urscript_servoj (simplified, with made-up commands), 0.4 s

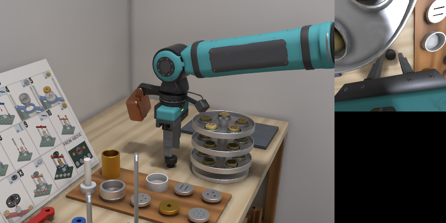R joints 26 6 98 0 76 -8, 646 -290 54, 0 0 -100, 32 95 0, 44. Camera 623 743 536, 3 -94 -35, -100 -4 2
servoj([0.4606, 0.1043, 1.7050, 0.0016, 1.3297, -0.1328])
rq_move(153)

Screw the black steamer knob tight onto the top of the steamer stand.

servoj([0.4597, 0.1140, 1.7353, 0.0021, 1.2906, -0.1439])
